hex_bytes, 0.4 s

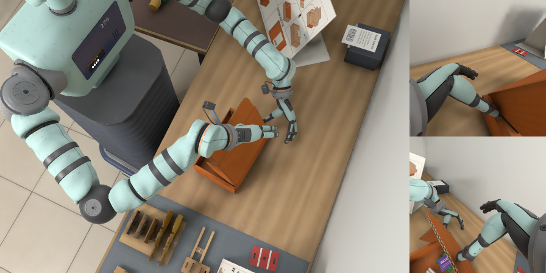R 42 957 362, 14 90 41, 99 -10 -12, 81, tips 13 -18 99, 18 98 99, 4 98 101. L 119 1144 424, -51 70 -51, -79 -15 59, 81, tips 18 12 103, 18 -87 105, 4 -88 105. Base. Camera 1212, -9 94 34, 100 9 0

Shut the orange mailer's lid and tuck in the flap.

8754F2A1F7637AF7B200080080080080080080080080080084D80083E6B16BA9661C17D97EC7FE800800800800800800800800800
